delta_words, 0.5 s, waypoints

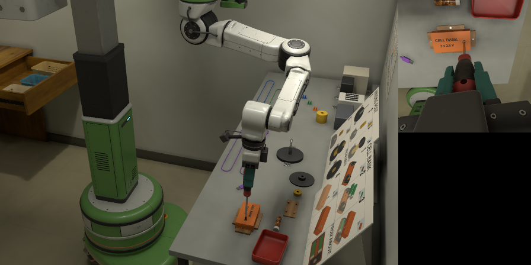R 145 813 1113, -4 100 1, -19 0 -98, 32. Base. Camera 1008, -1 50 87, 100 1 0

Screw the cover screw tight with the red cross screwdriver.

R left 2 down 4 near 3 cw 57 close 10 B500500500
